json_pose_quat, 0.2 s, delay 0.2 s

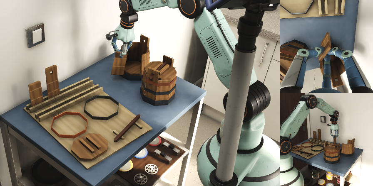R 610 -73 177, 15 1 -99, 76 -65 10, 4, tips 0 -14 146, 5 6 143, -6 6 143. Base. Camera -325 1044 1079, 47 -64 -61, -77 -63 7
{"arm": {"position": [0.610, -0.073, 0.177], "rotation": [0.025, 0.905, 0.419, 0.071], "gripper": 0.004, "thumb": [0.000, -0.014, 0.146], "index": [0.005, 0.006, 0.143], "middle": [-0.006, 0.006, 0.143]}, "base": [0.000, 0.000, 0.000]}

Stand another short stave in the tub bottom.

{"arm": {"position": [0.604, -0.139, 0.168], "rotation": [0.004, 0.928, 0.372, 0.001], "gripper": 0.000, "thumb": [0.000, 0.004, 0.136], "index": [-0.009, -0.005, 0.132], "middle": [0.009, -0.005, 0.132]}}
